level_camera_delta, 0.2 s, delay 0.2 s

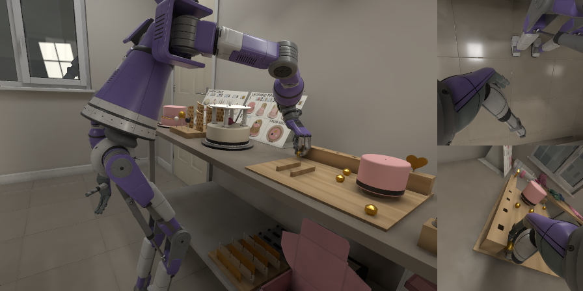R 357 246 954, 0 100 0, 42 0 -91, 15, tips 14 32 123, 24 62 125, 5 63 124, -10 40 63. L -541 545 980, -22 40 -89, -25 -91 -35, 96, tips 15 12 123, 21 -106 124, 4 -106 125, -13 -107 122. Base. Camera 1079, 1 24 97, 100 -6 0

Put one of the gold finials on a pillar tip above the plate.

R501397500500500500485t504524490i498486495m500488495r500501495 L500500500500500500500
